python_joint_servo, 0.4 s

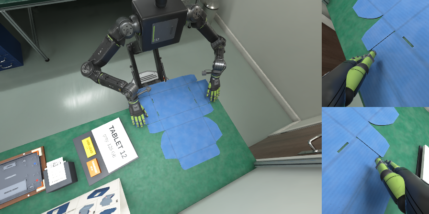R joints 25 57 -29 116 50 -87 39, 413 -301 818, -29 1 -96, 96 -3 -29, 31, tips 55 104 74, 27 143 97, 4 155 100, -18 145 97, -39 123 85. L joints 33 46 -36 113 45 -92 39, 438 237 818, -29 1 -96, -96 4 29, 29, tips 56 -104 75, 26 -141 100, 4 -154 101, -18 -145 97, -39 -122 87. Torso joints 380. Base. Camera 759 -394 1740, -31 25 -92, 41 91 10
right.servo_j([0.430, 0.996, -0.502, 2.030, 0.877, -1.516, 0.682])
right.gripper.move(0.031)
right.move_thumb(0.055, 0.104, 0.074)
right.move_index(0.027, 0.143, 0.097)
right.move_middle(0.004, 0.155, 0.100)
right.move_ring(-0.018, 0.145, 0.097)
right.move_little(-0.039, 0.123, 0.085)
left.servo_j([0.577, 0.797, -0.628, 1.977, 0.782, -1.614, 0.686])
left.gripper.move(0.029)
left.move_thumb(0.056, -0.104, 0.075)
left.move_index(0.026, -0.141, 0.100)
left.move_middle(0.004, -0.154, 0.101)
left.move_ring(-0.018, -0.145, 0.097)
left.move_little(-0.039, -0.122, 0.087)
torso.move(0.380)
base.move(0.000, 0.000, 0.000)

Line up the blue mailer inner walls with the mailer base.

right.servo_j([0.416, 1.009, -0.498, 2.044, 0.894, -1.525, 0.691])
right.gripper.move(0.027)
right.move_index(0.027, 0.144, 0.096)
right.move_middle(0.004, 0.147, 0.109)
right.move_ring(-0.018, 0.144, 0.098)
right.move_little(-0.040, 0.123, 0.085)
left.servo_j([0.563, 0.806, -0.627, 1.992, 0.795, -1.627, 0.695])
left.gripper.move(0.014)
left.move_index(0.027, -0.144, 0.096)
left.move_middle(0.004, -0.145, 0.111)
left.move_ring(-0.018, -0.144, 0.098)
left.move_little(-0.040, -0.124, 0.084)
